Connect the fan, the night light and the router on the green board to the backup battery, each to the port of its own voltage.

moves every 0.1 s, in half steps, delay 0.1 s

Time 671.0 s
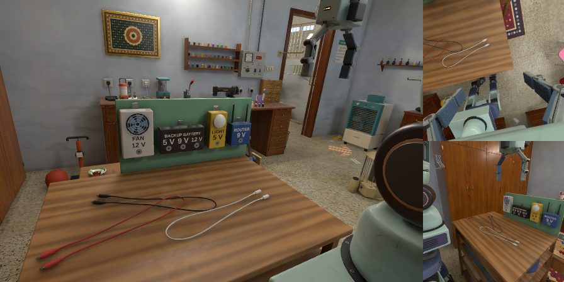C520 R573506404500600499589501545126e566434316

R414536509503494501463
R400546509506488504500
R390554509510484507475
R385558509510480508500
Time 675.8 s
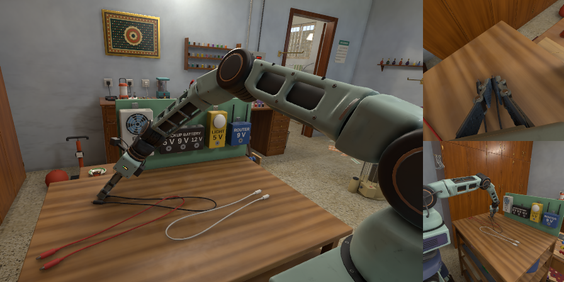C520 R416612418438579498498500600011e518507378

hold
R506486504
R516466506500502500500
R536448512500506500500
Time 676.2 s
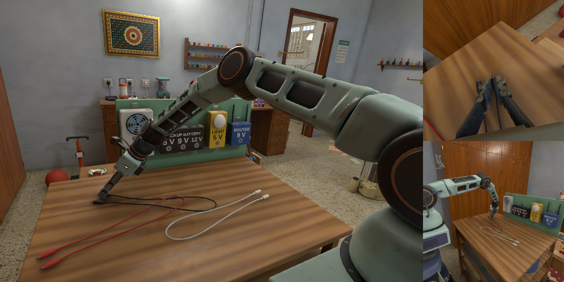C520 R417609419438579499498500600011e520503378

R558442520500510500500
R582446530500518500500
R601452537500526500500
R612462541497530499500
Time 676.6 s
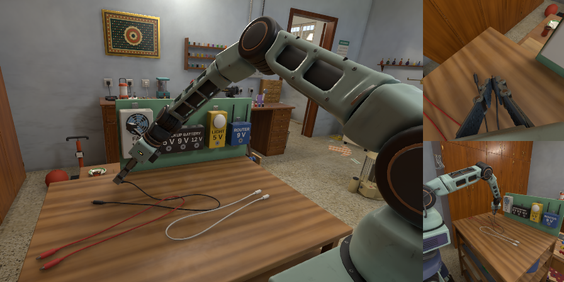C520 R434597424439578508512499599011e533487379

R613470545497532499500
R612476547499534498500
R615480548500534500500
R613484549500534500500
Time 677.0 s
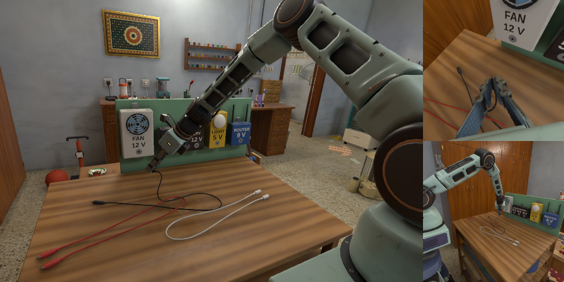C520 R459591434443579523537500593011e550475378

R612486552500536500500
R610488552499538498500
R612490556499538498500
R610492561500538500500
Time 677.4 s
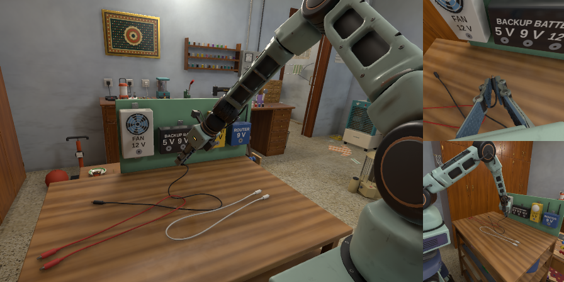C520 R484588446451579538562500579011e561469375

R606494563500536500500
R606494568499536498500
R600496573499534498500
R587498579502532499500
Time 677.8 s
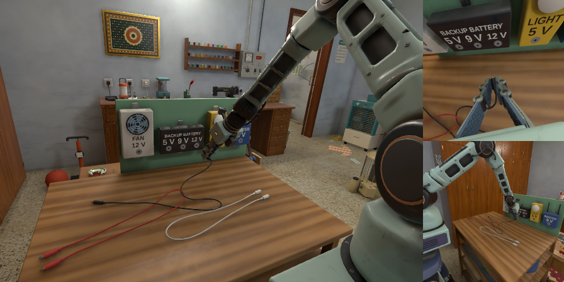C520 R507587461463579549580501560011e565468374

R573498581502528499500
R545498574500520500500
R524498566500514500500e453522513
R507500552502508499500e454522510
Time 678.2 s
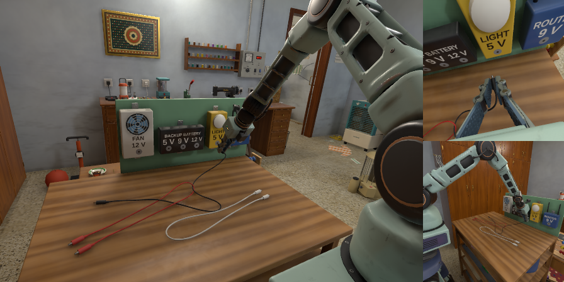C520 R519587477471579554589501546011e558472377

R493500536e468520508
R493500519e485512505
Re496502502
hold
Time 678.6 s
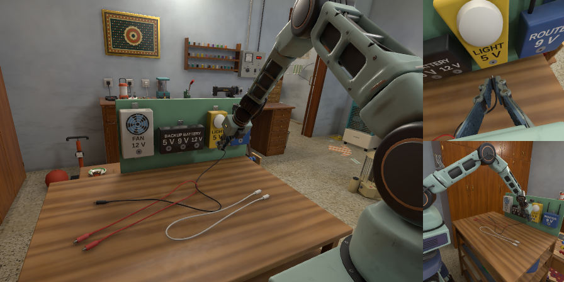C520 R518587482472579555589500545011e554474378

hold
R501498511497500499500
R499494522497502497500
R497494528495502498500
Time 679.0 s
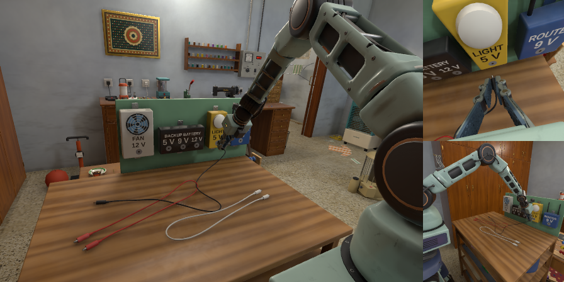C520 R518586484473580554590500545011e551476378

R498496525497502497500
R498496521
R494498516
R493498514
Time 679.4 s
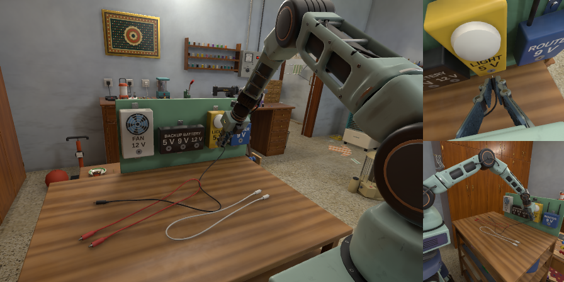C520 R517586489474581553590500544011e546480380

R492500512
R492500512
R494498516
R494496516
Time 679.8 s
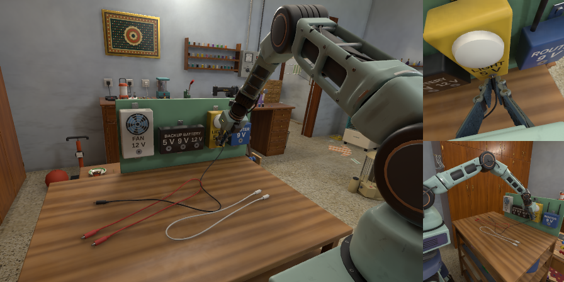C520 R516586492474581552590500544011e544482381

R491494519
R489492523
R489492523
hold
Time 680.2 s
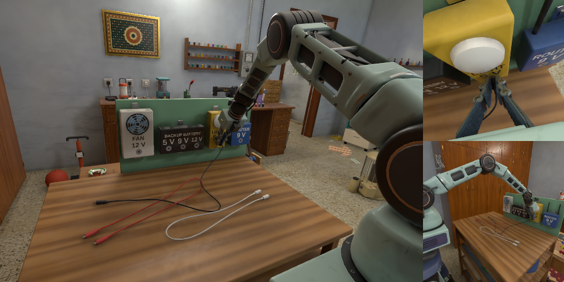C520 R515586493475583551590500544011e542485381

R490492520
R493494514
R496498506
R499498503
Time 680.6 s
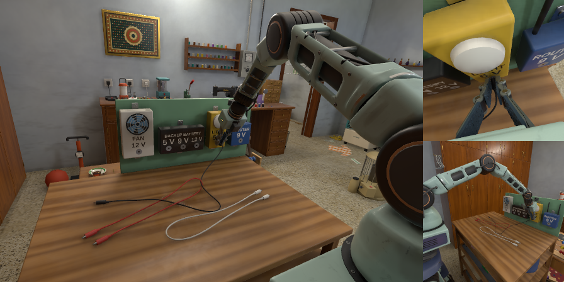C520 R515586493475582552590500544011e543484381

R500498500
R502498499500500500500
hold
hold
R499498498500500500514
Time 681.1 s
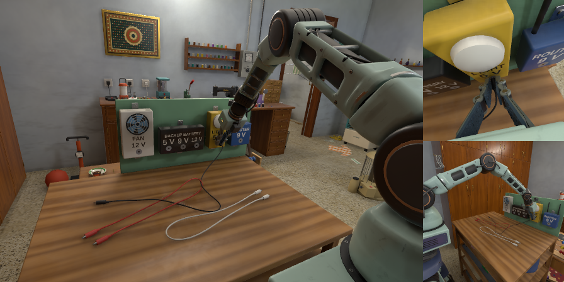C520 R515586493475581552590500544011e544483381

hold
hold
hold
R501500497
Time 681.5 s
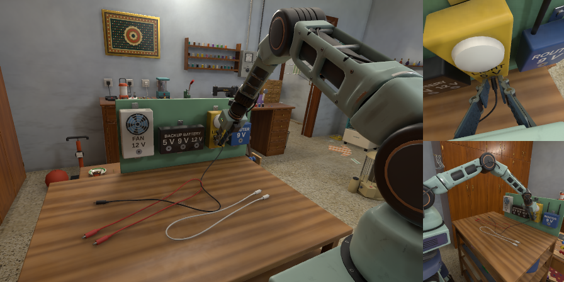C520 R516586492475581552590500544026e544483381

R505490482500494500500
R505482463500488500500
R495474441500478500500
R476474421500466500500
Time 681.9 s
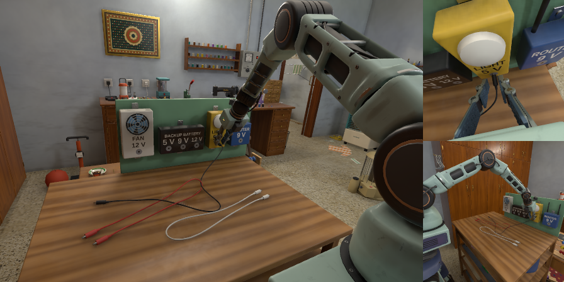C520 R516583487471581551587500550026e550475378

R453480409501458502500
R433488403501450502500
R420494403500446500500
R413498408498446501500
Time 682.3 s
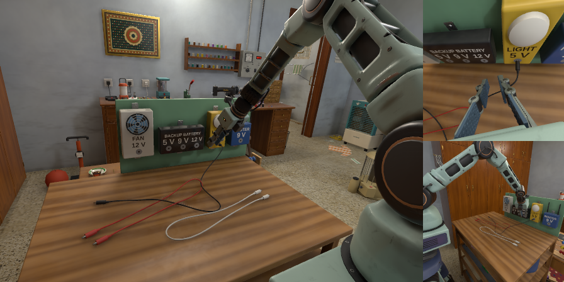C520 R504579467456580540566499575026e560467374

R409504412498446501500
R406508416499446503500
R402512417499446503500
R403514424499450503500
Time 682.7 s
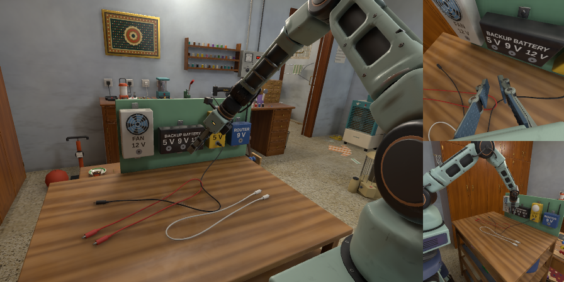C520 R484580448443580519531499595026e560470375

R399516425499452503500e456530514
R399520425498456501500e446534512
R401524429500462500500e446536512
R399526430501466502500e441538510
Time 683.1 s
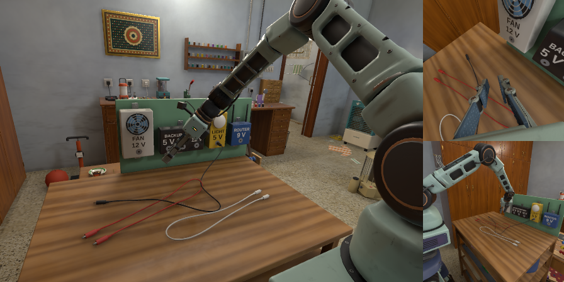C520 R462583431439579498496500600026e549477378

R401532434499476503500
R401536438498486501500
R409538447
R419538454
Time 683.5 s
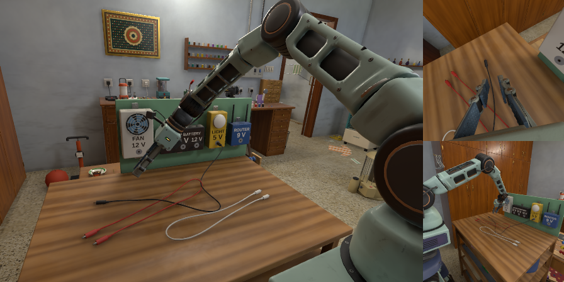C520 R440591418440579487480501598026e535485378

R435540464
R451540474501500502500
R467534487
R481526491
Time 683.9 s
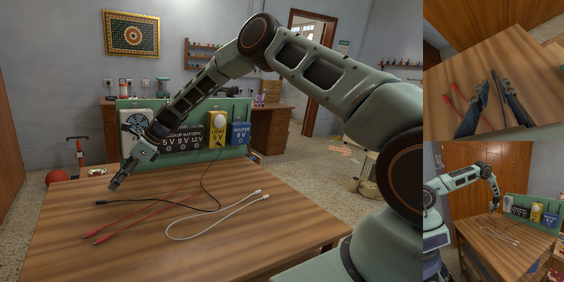C520 R427599410440579487480500598026e526492378

R493512499
R497504499
hold
hold
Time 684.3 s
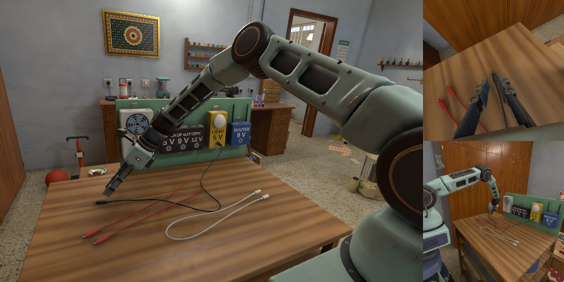C520 R425602410440579488480500598026e525494378

R491512500
R480524500500498500500
R475534498
R480534500
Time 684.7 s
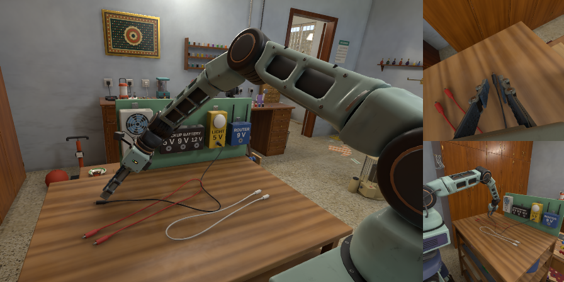C520 R422607410440579487479500598026e522499378

R484530499
R486526498
R488520499
R491512500
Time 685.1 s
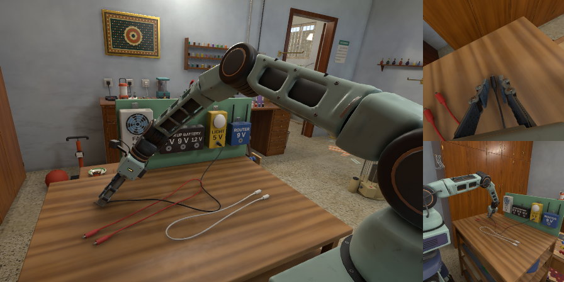C520 R419612409440579487479500598026e519504378

R493510499
R495510498502500499474
hold
hold
